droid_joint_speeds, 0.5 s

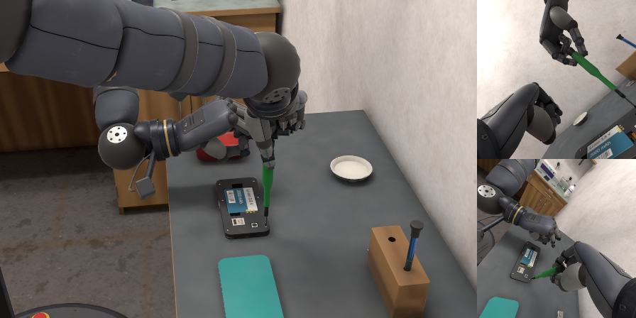R joints 70 49 -100 90 115 -38 -72, 498 -155 1018, 10 6 -99, -1 100 6, 0, tips 13 38 124, 17 62 125, 7 45 63, -10 43 56, -22 42 51. L joints 21 -2 -84 60 -76 -89 106, 489 -36 962, 83 26 -49, -51 2 -86, 0, tips 21 -44 81, 17 -48 124, 6 -44 74, -10 -40 66, -23 -38 60. Torso joints 921. Base. Camera 509 -868 1489, -6 83 -56, 100 7 -1

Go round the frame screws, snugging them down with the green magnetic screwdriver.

[0.09, 0.08, -0.19, 0.22, -0.38, 0.40, 0.71, 1.00, 0.003, -0.001, 0.001, 0.000, 0.000, 0.000, 0.000, 0.000, 0.000, 0.000, 0.000, 0.000, 0.000, 0.000, 0.000, 0.00, 0.00, 0.00, 0.00, 0.00, 0.00, 0.00, 1.00, 0.000, 0.000, 0.000, 0.000, 0.000, 0.000, 0.000, 0.000, 0.000, 0.000, 0.000, 0.000, 0.000, 0.000, 0.000, 0.000, 0.000, 0.000, 0.000]
